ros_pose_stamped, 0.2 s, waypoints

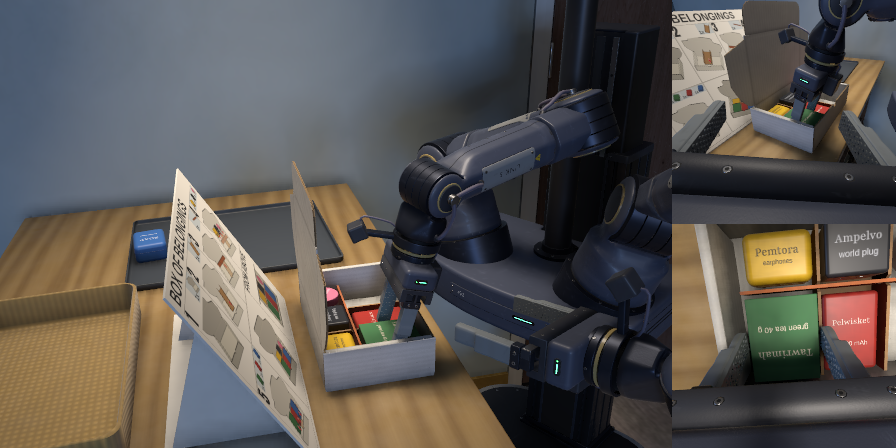R 473 19 54, 22 -14 -97, -53 -85 0, 70. L 509 221 172, 3 -100 -7, -99 -2 -13, 110. Base. Camera 1075 589 586, -61 -69 -40, -74 67 -4
right_pose: {position: {x: 0.4725, y: 0.0186, z: 0.0543}, orientation: {x: 0.953, y: -0.273, z: 0.125, w: 0.038}}
right_gripper: {position: 0.0695}
left_pose: {position: {x: 0.5088, y: 0.2211, z: 0.1725}, orientation: {x: 0.491, y: -0.542, z: 0.518, w: 0.444}}
left_gripper: {position: 0.1100}
base: {forward: 0.0000, left: 0.0000, turn_left: 0.000}

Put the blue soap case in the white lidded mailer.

right_pose: {position: {x: 0.4721, y: 0.0189, z: 0.0586}, orientation: {x: 0.953, y: -0.273, z: 0.126, w: 0.037}}
left_pose: {position: {x: 0.5087, y: 0.2213, z: 0.1725}, orientation: {x: 0.491, y: -0.542, z: 0.518, w: 0.443}}
base: {forward: 0.0001, left: -0.0001, turn_left: 0.000}
